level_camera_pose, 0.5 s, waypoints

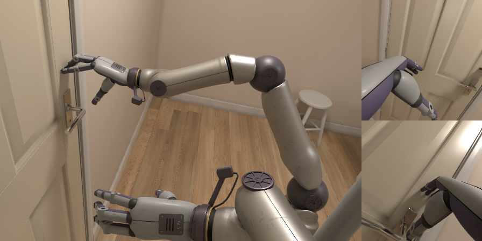R -231 457 750, -75 66 9, -65 -76 8, 106, tips 17 -12 136, 28 113 138, 6 112 138, -18 116 134. L -26 460 361, -45 57 69, 89 21 41, 106, tips 17 12 136, 28 -115 137, 6 -116 138, -18 -116 134. Camera 1574, 9 58 81, 99 -15 0
R442614438425566509435424508106t500500500i500500500m500500500r500500500 L494615340455557569589521541106t500500500i500500500m500500500r500500500

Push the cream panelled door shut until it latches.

R457615436426566509434425508106i500502499m500504499
